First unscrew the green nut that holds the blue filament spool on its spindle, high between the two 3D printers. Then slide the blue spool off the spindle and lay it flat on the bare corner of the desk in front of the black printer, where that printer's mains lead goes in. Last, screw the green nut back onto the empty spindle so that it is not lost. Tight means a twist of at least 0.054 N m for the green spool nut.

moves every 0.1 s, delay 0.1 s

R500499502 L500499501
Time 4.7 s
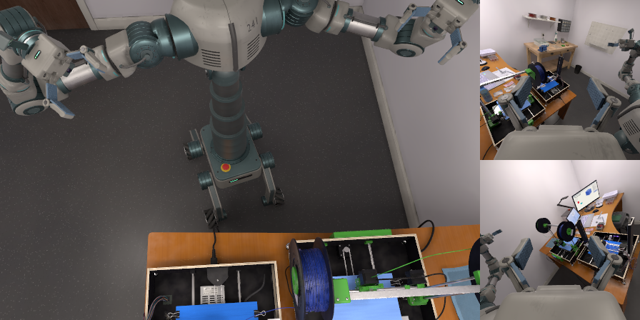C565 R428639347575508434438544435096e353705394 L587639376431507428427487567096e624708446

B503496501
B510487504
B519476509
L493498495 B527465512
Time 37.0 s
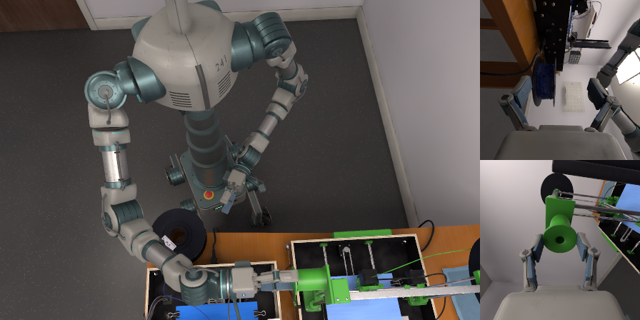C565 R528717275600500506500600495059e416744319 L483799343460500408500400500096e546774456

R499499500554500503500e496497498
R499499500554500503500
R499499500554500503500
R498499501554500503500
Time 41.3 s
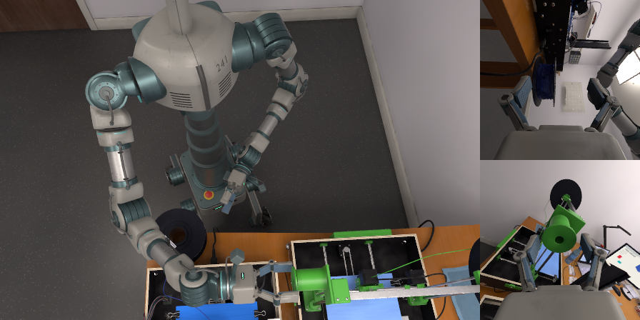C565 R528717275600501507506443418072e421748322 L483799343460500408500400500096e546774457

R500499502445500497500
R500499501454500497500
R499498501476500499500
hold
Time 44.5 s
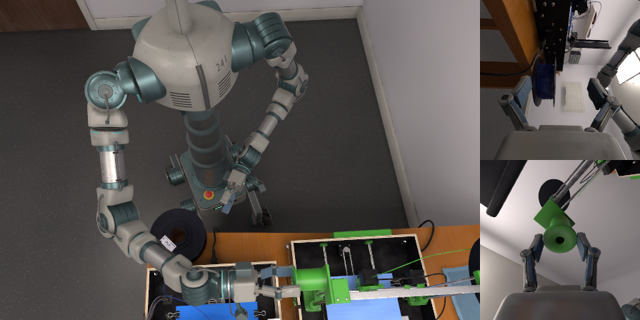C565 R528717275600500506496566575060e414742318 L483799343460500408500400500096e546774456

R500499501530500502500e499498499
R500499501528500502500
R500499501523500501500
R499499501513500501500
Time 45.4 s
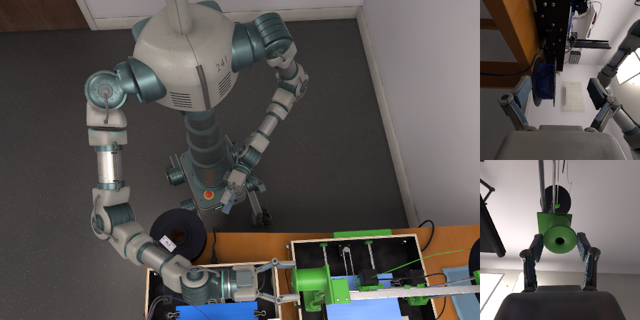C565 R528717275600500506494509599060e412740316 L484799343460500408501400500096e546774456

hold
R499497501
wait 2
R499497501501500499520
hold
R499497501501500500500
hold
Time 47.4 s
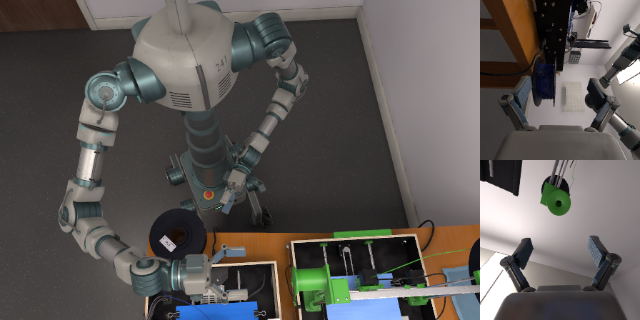C565 R502708278600500505495543590095e390739320 L483799343460500408500400500096e546774456

R492494503494499500500
R497496502
hold
hold
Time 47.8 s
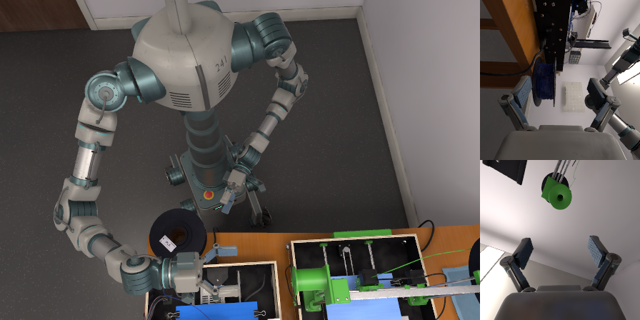C565 R498706279600500506495551586095e386739320 L483799342460500408500400500096e546774456

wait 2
R501499502
R502499502
hold
R501499501
hold
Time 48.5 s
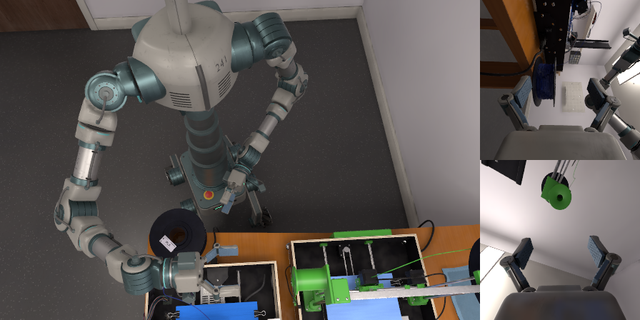C565 R498706279600500506495551586095e387739320 L483799342460500408500400500096e546774456

hold
hold
hold
hold
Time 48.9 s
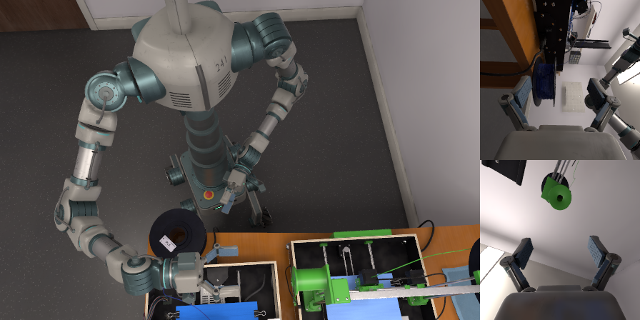C565 R498706279600500506495551586095e387739320 L483799342460500408500400500096e546774456

hold
hold
hold
hold
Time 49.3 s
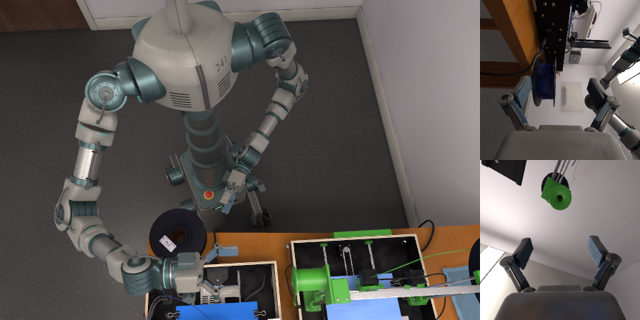C565 R498706279600500506495551586095e387739320 L483799342460500408500400500096e546774456

done
